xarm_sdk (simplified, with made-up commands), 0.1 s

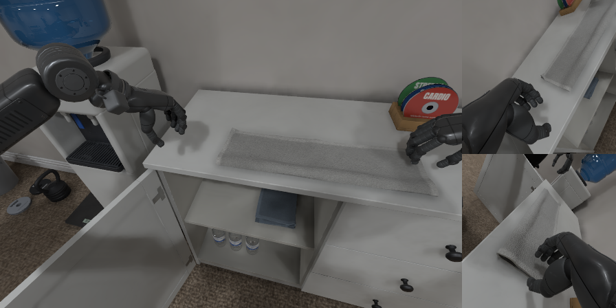R 651 -300 408, 13 10 -99, -1 99 10, 41, tips 15 19 125, 21 75 125, 4 75 125, -12 74 122, -28 77 109. L 545 284 479, 7 -4 -100, -86 50 -8, 40, tips 16 -19 124, 21 -74 125, 4 -75 125, -12 -75 121, -28 -77 109. Camera 196 24 789, 69 23 -68, 26 -96 -6
right.set_servo_cartesian([651.4, -300.2, 407.8, 174.0, 7.5, 179.6])
right.set_gripper_position(360)
right.move_thumb(15.0, 19.1, 124.5)
right.move_index(20.9, 74.7, 125.3)
right.move_middle(3.9, 74.8, 125.4)
right.move_ring(-12.5, 74.4, 122.0)
right.move_little(-27.6, 76.9, 108.8)
left.set_servo_cartesian([545.3, 283.5, 479.2, -175.3, 0.0, -119.8])
left.set_gripper_position(356)
left.move_thumb(15.5, -19.5, 124.0)
left.move_index(21.0, -74.5, 125.0)
left.move_middle(4.3, -74.9, 125.1)
left.move_ring(-12.3, -75.1, 121.3)
left.move_little(-27.7, -77.0, 109.1)

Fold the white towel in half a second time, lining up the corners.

right.set_servo_cartesian([651.4, -290.9, 389.6, 173.4, 7.8, 179.5])
right.set_gripper_position(362)
right.move_thumb(14.9, 19.2, 124.5)
right.move_index(20.9, 75.1, 126.0)
right.move_middle(4.0, 75.2, 125.5)
right.move_ring(-12.4, 74.6, 122.0)
right.move_little(-28.4, 76.2, 109.3)
left.set_servo_cartesian([545.2, 283.7, 480.0, -175.2, 0.0, -119.8])
left.set_gripper_position(359)
left.move_thumb(15.4, -19.6, 124.0)
left.move_index(21.1, -74.4, 124.8)
left.move_middle(4.3, -74.7, 125.1)
left.move_ring(-12.3, -75.2, 121.3)
left.move_little(-27.6, -77.1, 109.1)
